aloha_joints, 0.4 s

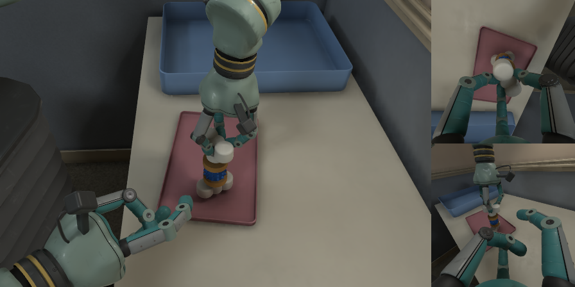R joints 86 52 -111 138 -18 -36 -121, 453 -25 206, 54 83 -14, 64 -51 -58, 50, tips 0 28 102, 31 18 147, -31 18 147. L joints 103 32 -102 95 -106 101 -99, 504 149 147, -8 -3 -100, -61 -79 7, 20, tips 0 27 146, 10 -8 142, -10 -10 142. Torso joints 282. Camera 553 -290 594, -9 69 -72, 99 16 3
[1.790, 0.559, -1.788, 1.659, -1.858, 1.766, -1.722, 0.14, 0.000, 0.027, 0.146, 0.010, -0.008, 0.142, -0.010, -0.010, 0.142, 1.507, 0.906, -1.939, 2.401, -0.313, -0.635, -2.120, 0.35, 0.000, 0.028, 0.102, 0.031, 0.018, 0.147, -0.031, 0.018, 0.147, 0.282]

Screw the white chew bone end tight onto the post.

[1.711, 0.658, -1.648, 1.781, -1.974, 1.791, -0.665, 0.03, 0.000, -0.001, 0.131, 0.014, 0.007, 0.139, -0.011, 0.010, 0.136, 1.396, 0.744, -1.885, 2.452, -0.002, -0.969, -1.930, 0.35, 0.000, 0.029, 0.102, 0.031, 0.018, 0.147, -0.031, 0.018, 0.147, 0.280]
